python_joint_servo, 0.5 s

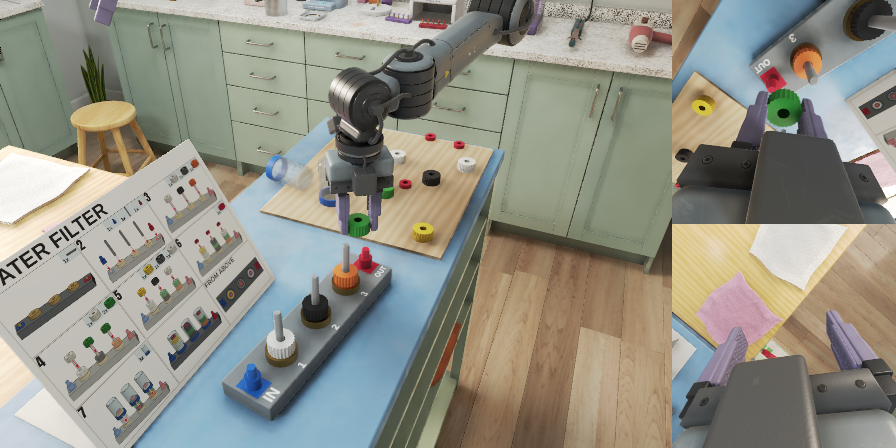R joints -8 2 12 128 23 -92 -17, 429 -382 353, 46 -14 -88, -29 -96 1, 94. L joints -15 -2 9 103 -21 -88 71, 338 266 132, 0 -1 -100, 86 -51 0, 37. Torso joints 758. Base. Camera 839 780 638, -54 -61 -58, -74 67 -1
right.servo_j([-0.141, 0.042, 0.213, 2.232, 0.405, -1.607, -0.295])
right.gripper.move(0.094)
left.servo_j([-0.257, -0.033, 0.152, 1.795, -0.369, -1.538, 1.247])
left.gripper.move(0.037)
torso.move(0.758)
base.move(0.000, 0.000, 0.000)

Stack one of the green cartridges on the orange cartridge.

right.servo_j([-0.140, 0.041, 0.214, 2.231, 0.405, -1.608, -0.296])
left.servo_j([-0.143, -0.028, 0.185, 1.710, -0.362, -1.566, 1.210])
left.gripper.move(0.027)
